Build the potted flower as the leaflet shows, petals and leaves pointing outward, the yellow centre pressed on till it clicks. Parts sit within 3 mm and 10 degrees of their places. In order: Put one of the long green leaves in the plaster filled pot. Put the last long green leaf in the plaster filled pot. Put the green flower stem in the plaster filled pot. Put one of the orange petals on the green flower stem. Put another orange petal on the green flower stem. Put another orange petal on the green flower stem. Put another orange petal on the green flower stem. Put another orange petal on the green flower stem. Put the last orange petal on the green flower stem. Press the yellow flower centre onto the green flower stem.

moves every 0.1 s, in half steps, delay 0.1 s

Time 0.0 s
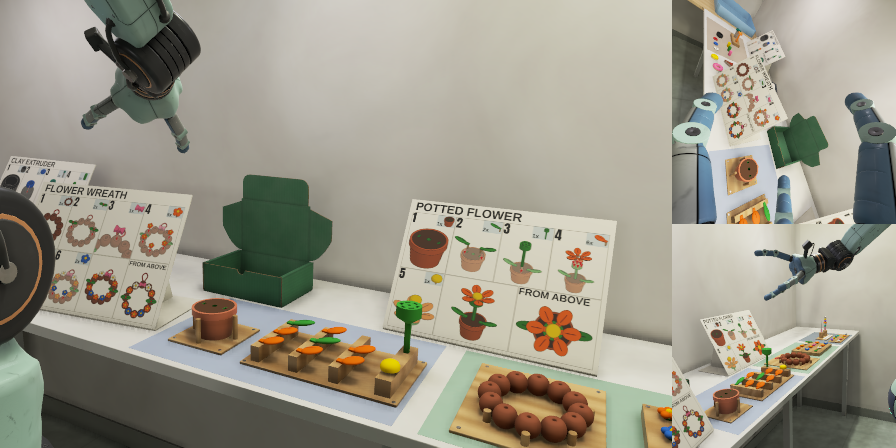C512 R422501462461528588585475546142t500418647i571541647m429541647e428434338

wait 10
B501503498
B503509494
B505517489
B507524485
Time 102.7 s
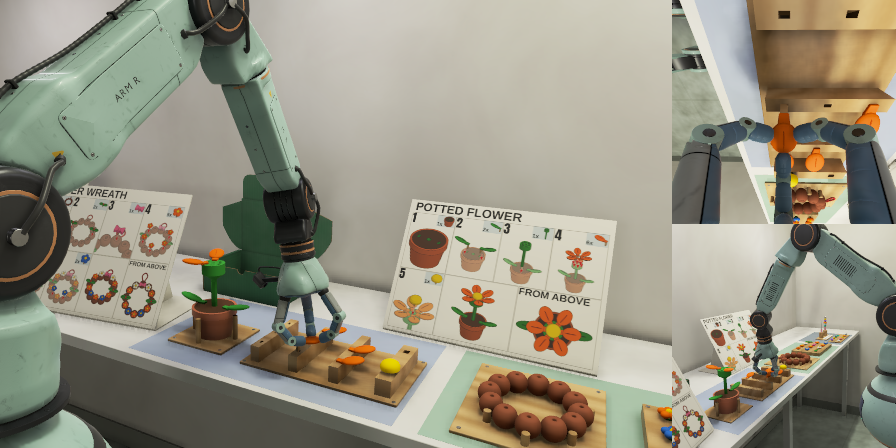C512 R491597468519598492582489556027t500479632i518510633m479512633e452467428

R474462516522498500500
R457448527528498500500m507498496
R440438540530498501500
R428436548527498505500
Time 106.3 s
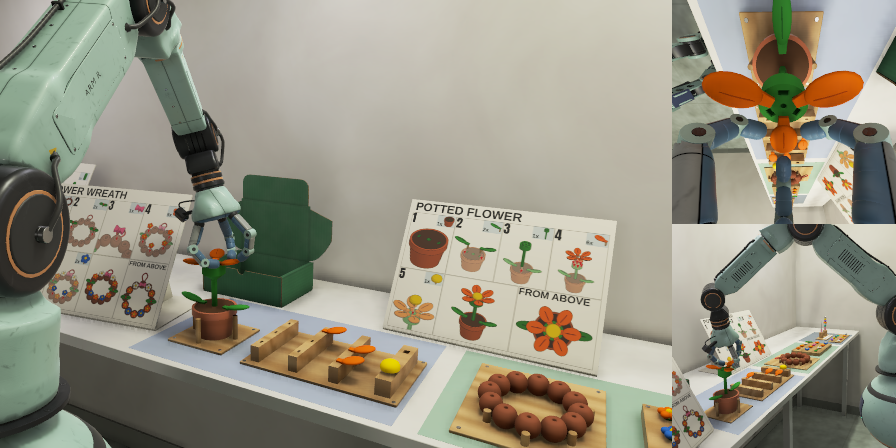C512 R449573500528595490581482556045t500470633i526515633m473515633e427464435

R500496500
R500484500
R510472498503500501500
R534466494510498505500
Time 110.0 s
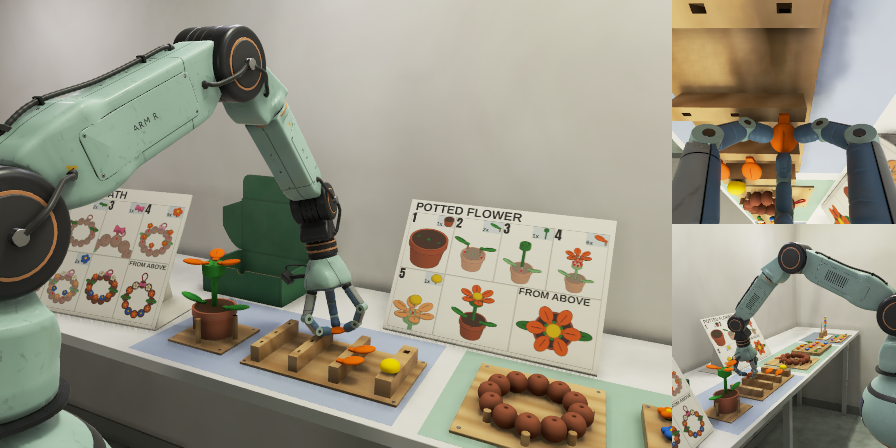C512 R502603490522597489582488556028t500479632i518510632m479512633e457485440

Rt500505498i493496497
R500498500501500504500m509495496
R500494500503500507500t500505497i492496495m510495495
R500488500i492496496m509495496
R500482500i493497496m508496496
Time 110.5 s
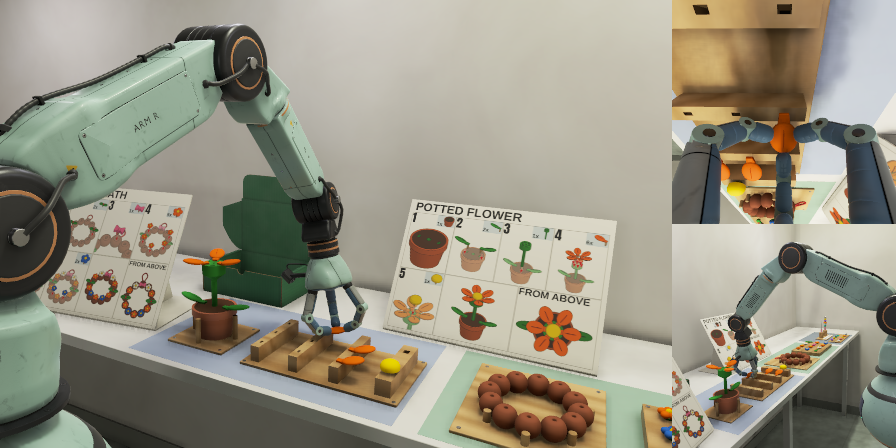C512 R502602490519598491582490556027t500479633i518510633m479512633e458484439

R498478501
R498478501
R494476500504504500500
R485472499513510501500
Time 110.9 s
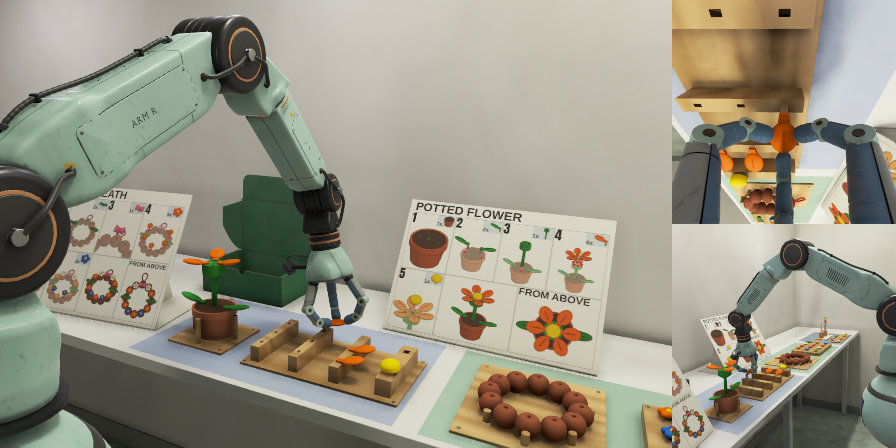C512 R502598490519598491582489556027t500479632i518510633m479512633e457481437

R467456497524518502500
R448440498531526503500
R427430499536534506500
R413424501538540509500
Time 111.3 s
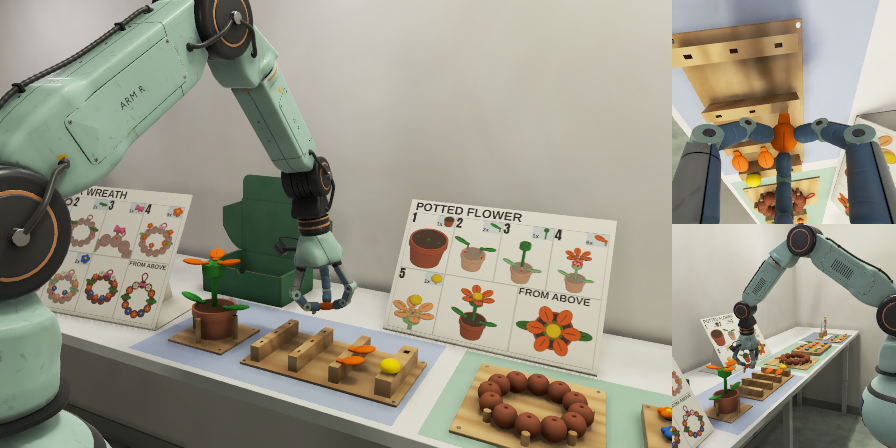C512 R493587491517598508590481539027t500479632i517510633m479512633e450465428

R404424502532544511500
R403428502521546516500i491496495m510494495
R397434504507548519500t500506497i490495494m511494494
R396438507494548517500
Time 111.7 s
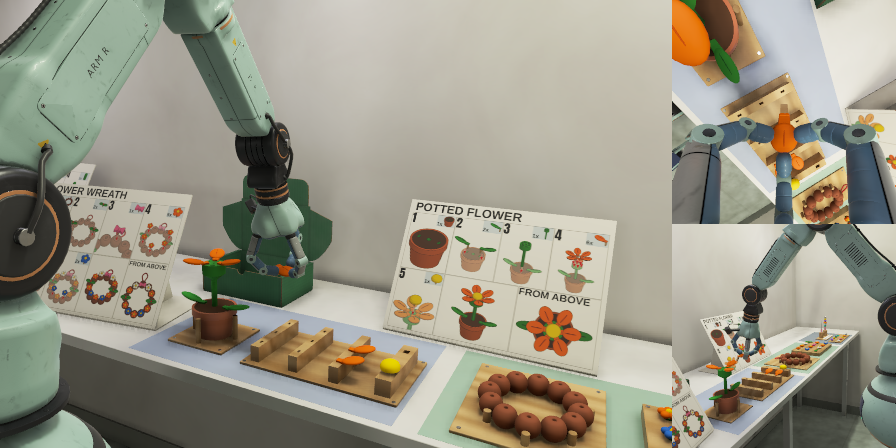C512 R472570492514596523599485503027t500479632i517510633m479512633e438451417

R392446508476548515500
R391460511461548515500
R404490510452542509500
R426520508452534503500
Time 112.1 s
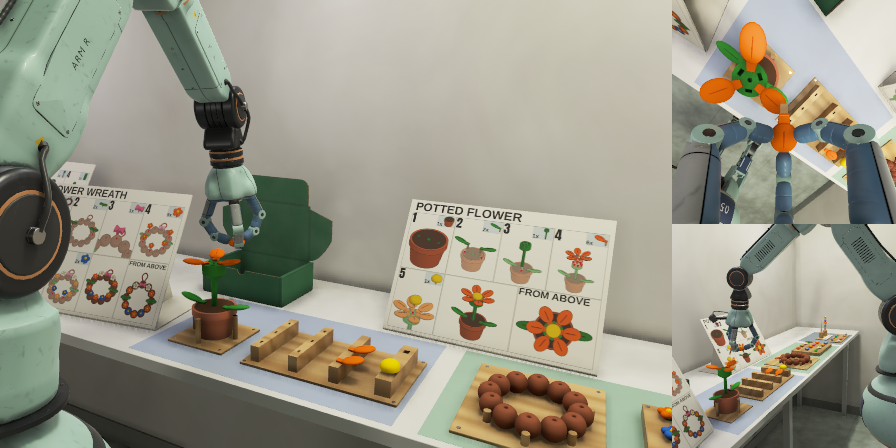C512 R448560493508600500595493469027t500479632i517510633m479512633e430454423

R458532507462524501500
R484530504477514500500
R496518500489506500500t500505497i491496494m510495494
Rt500504498i493497496m508495495
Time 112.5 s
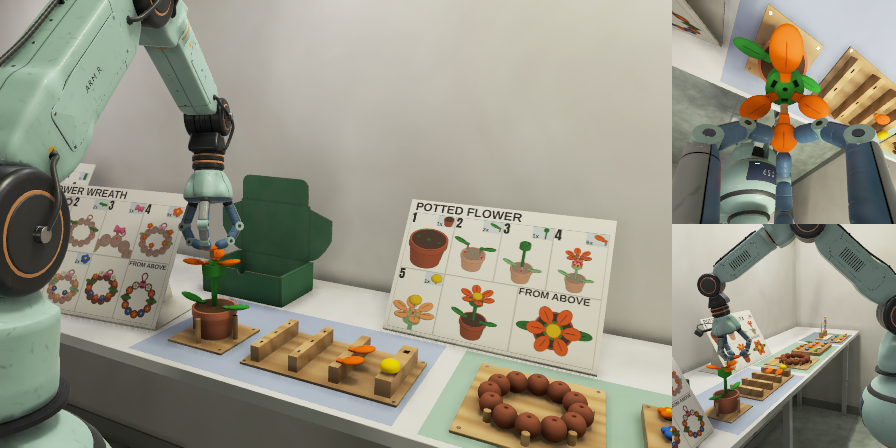C512 R440566494505597475589484457027t500479632i517510633m479512633e429464434

hold
hold
R504504500495498504500
R508508499491496505500
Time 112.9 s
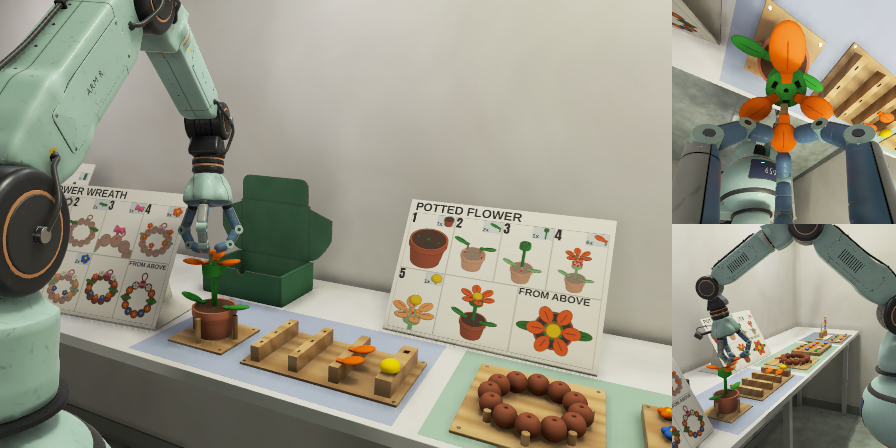C512 R440567494505597475589484457027t500479633i517510633m479511633e429465435

R506508500493498505500
R500508500
R500508500
R500508500
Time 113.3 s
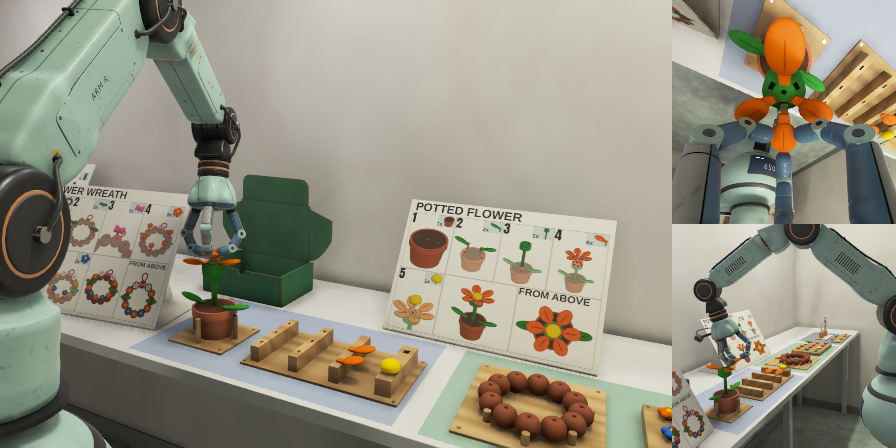C512 R440569493502596471590485459027t500479633i517510633m479511633e430467436

R500510500
R500512500
R500510500
R500506500t500503499i495497497m507497497
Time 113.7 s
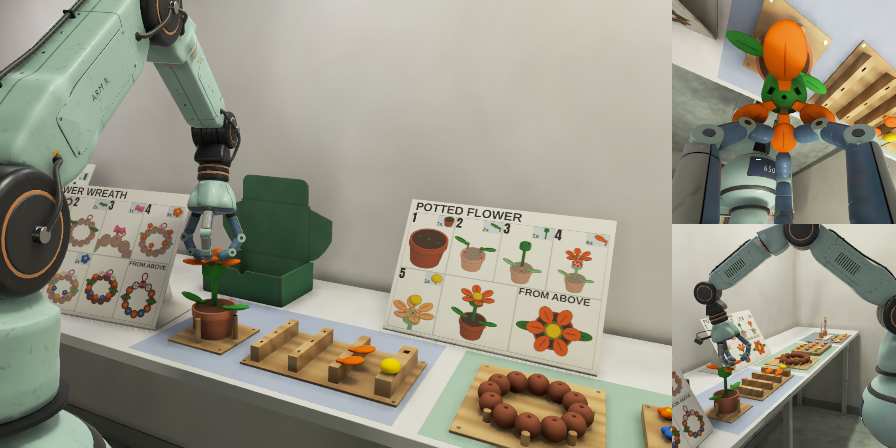C512 R441571493502596471590485459027t500479633i517510633m479511633e430468437

R500504500t500501500i498499499m502499499
Rt500499500i501501500m499501500
Rt500497500i503502500m497502500
Rt500495500i504502500m496502500
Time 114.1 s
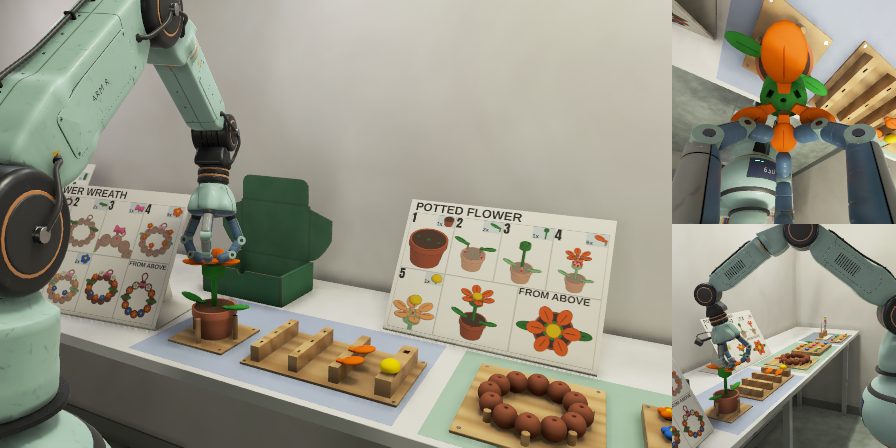C512 R441571493502596471590485459028t500479633i518510633m479512633e430468437

Rt500496500m498501500
hold
R500500500t500499500i502501500
R500490500t500499500
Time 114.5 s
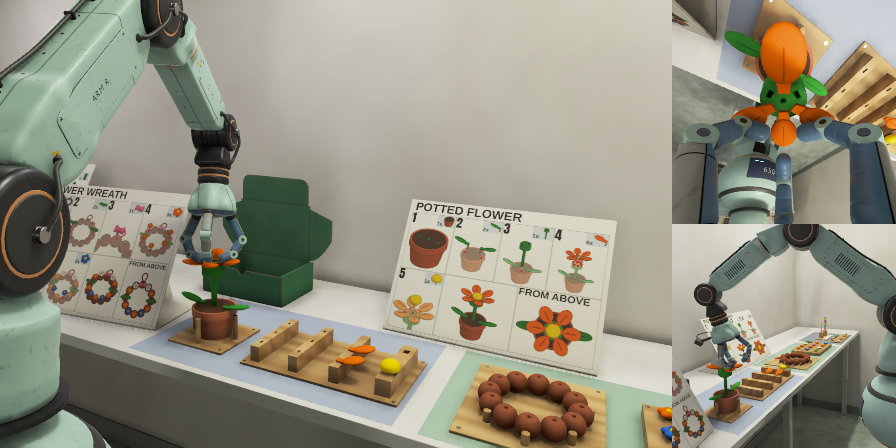C512 R441571493502596471590485459035t500475633i521512633m476513633e430468437

R504478499t500494500i506504500m497502500
R519472493508496499500t500496500i505503500
R542472486517490500500i503502500m498502499
R574488475532480499500
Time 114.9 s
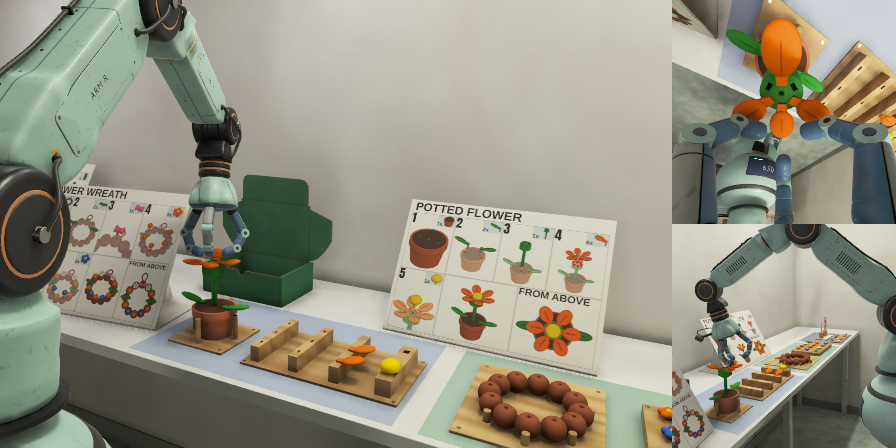C512 R443567493503597475591487460044t500470633i526515633m474515633e431462432

R600510465544472497500
R609526459548462491500
R609534461544454486500
R606540464530452484500
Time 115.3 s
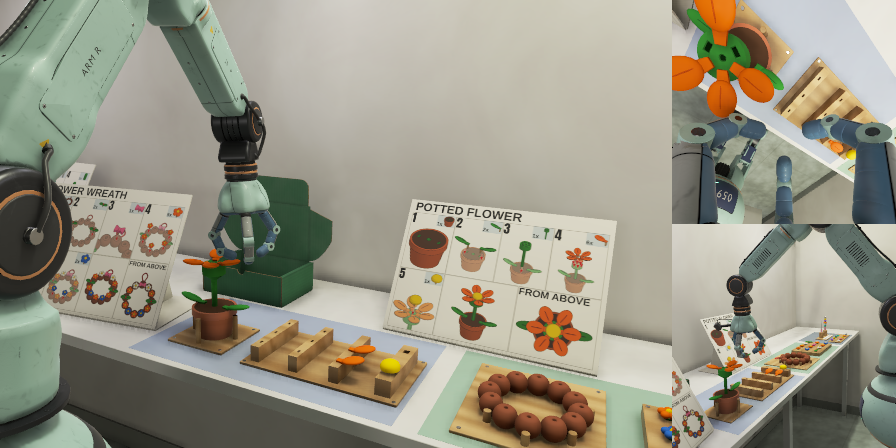C512 R465570486510599508598491480044t500470633i526515633m474515633e438451417

R607546466515452484500
R608550468498454484500
R608552468483454483500
R605554472471456485500
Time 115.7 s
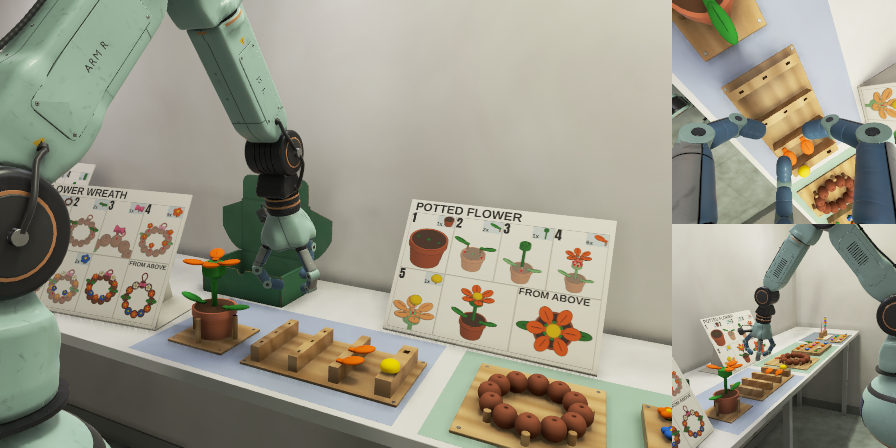C512 R489580478517597519597480515044t500470633i526515633m474515632e449456418

R602556475462458489500
R590556479461464493500
R573552483464472496500
R546542487473480497500
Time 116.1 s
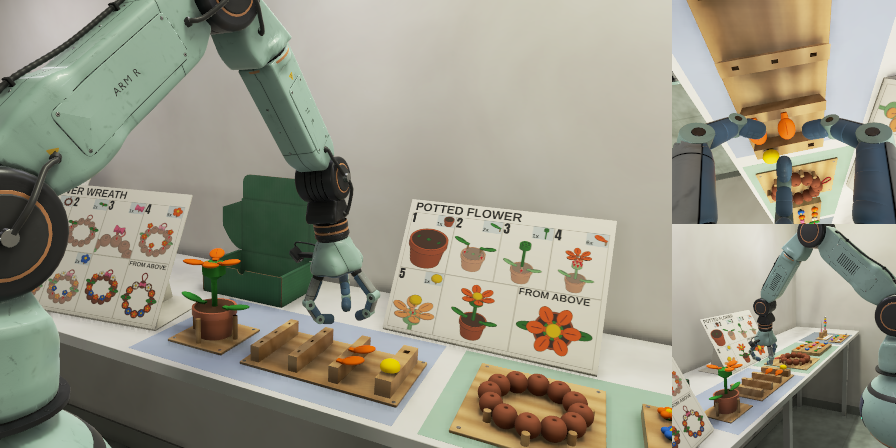C512 R510592472520598498586484548044t500470633i526515633m474515632e461470426

R525528493484488497500
R510514498492496496500
hold
hold
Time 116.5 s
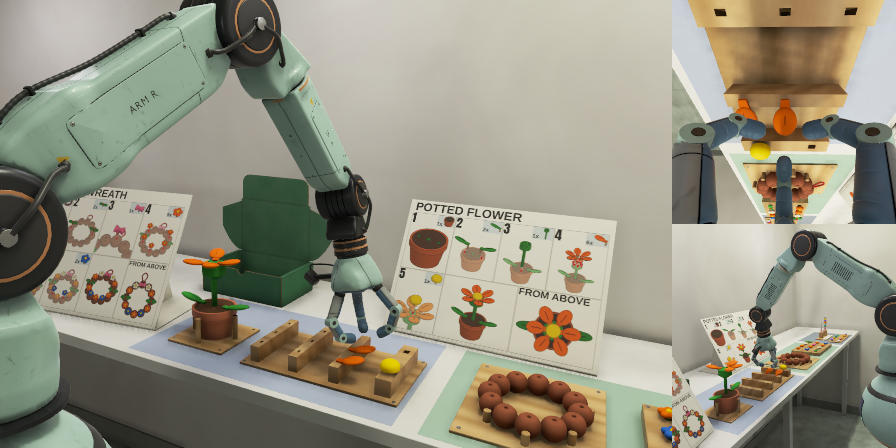C512 R515597470521597489582488556044t500470633i526515633m474515632e463475429

hold
R498510501
R498520501500498500500
R500522500
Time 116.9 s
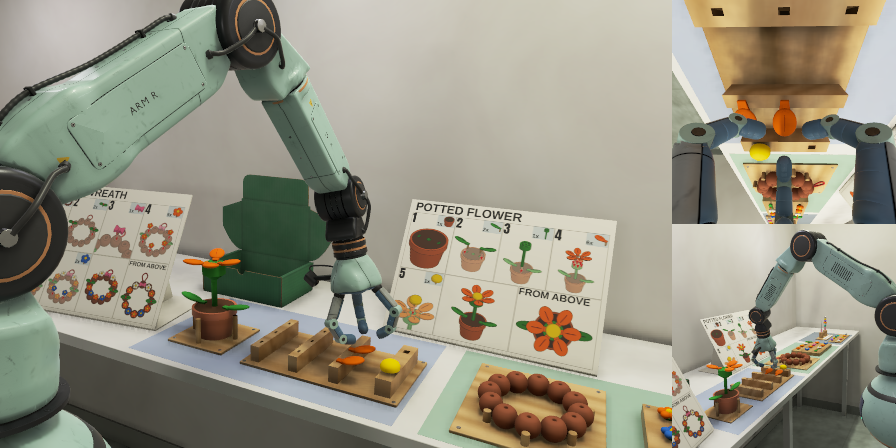C512 R515598470522597489582488556044t500470633i526515633m474515632e464476430

R500520500
R500518500
R500512500t500502500i496497500m504497500
R500506500
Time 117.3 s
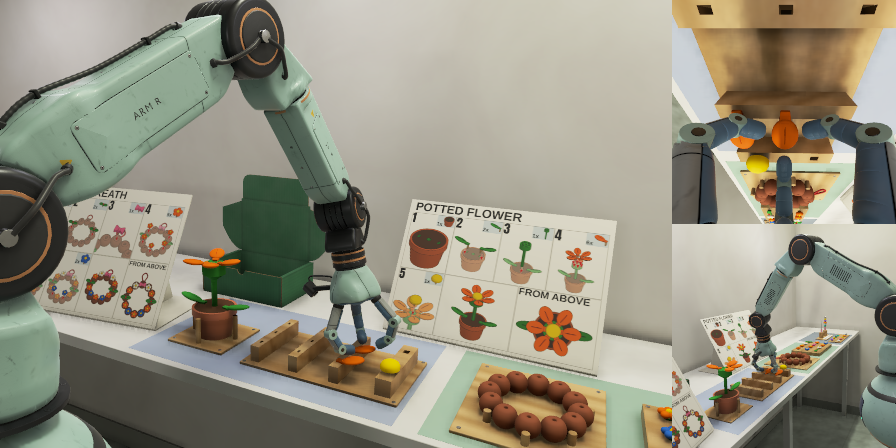C512 R515603470522597489582488557044t500470633i526515633m474515632e464478431

R500504500t500507500i496497500m504497500
Ri495498500m504498500
Ri495498500m504498500
Rt500503500i495498500m502499500
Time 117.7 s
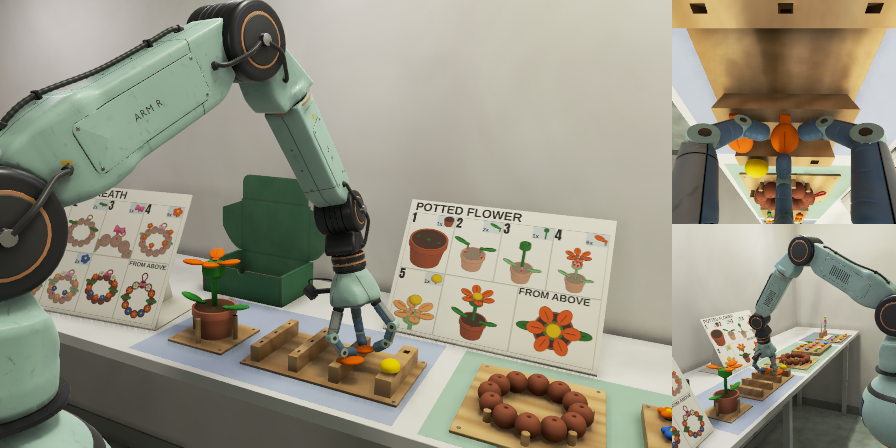C512 R515603470522597489582488557032t500477633i520512633m478512633e465479431

Rt500503500i496497500m500501500
Rt500503500i500500499m499501500
Rt500504500
Rt500500499i497498498m503498499
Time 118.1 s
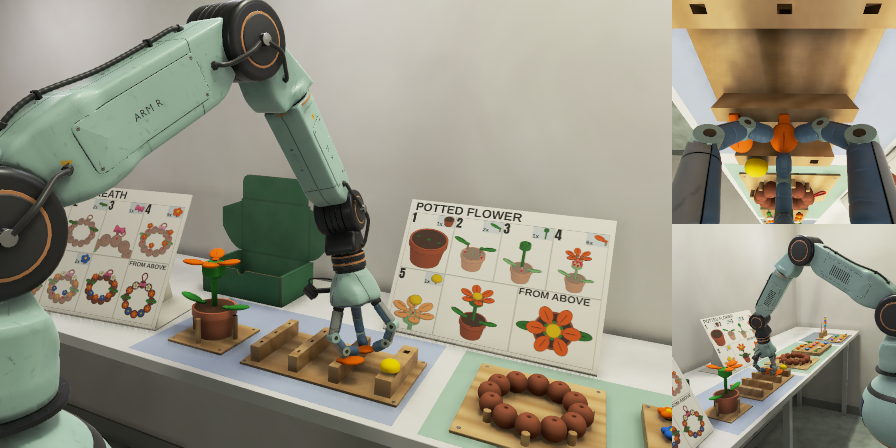C512 R515603470522597489582488557029t500479633i518511633m478513633e464479431

Rt500501498i494496497m506496497
hold
Rt500502498m506498497
Rt500503498i493497497m507498497
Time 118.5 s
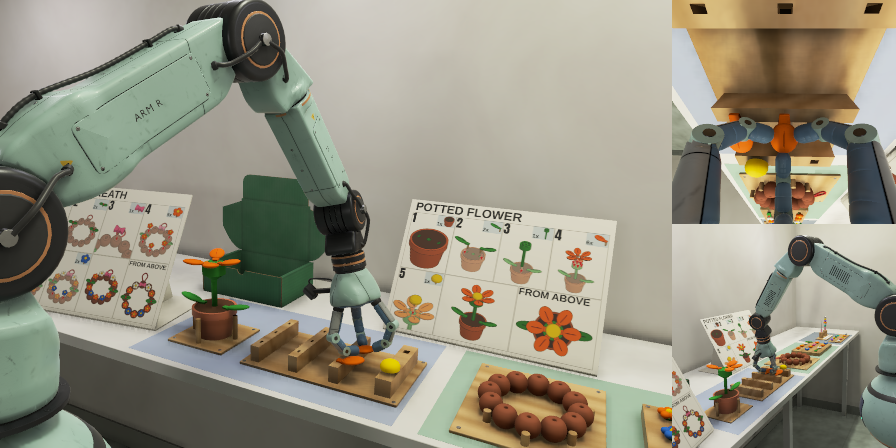C512 R515603470522597489582488557028t500479632i518510632m478511633e465479431

R500498500501500504500t500504498m508498496
R500494500503500507500
R500488500
R500482500
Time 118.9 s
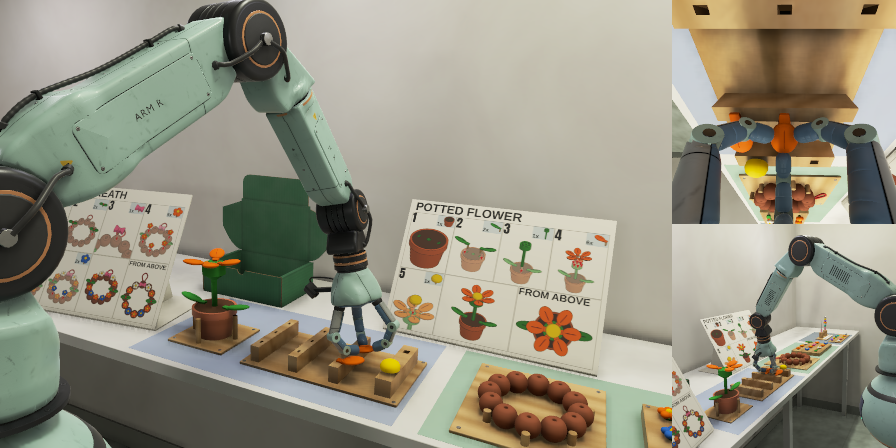C512 R515603470519598491582490556028t500479632i518510633m479512632e465478430

R500478500
R498478501
R494478502504496500500
R488474507511492500500
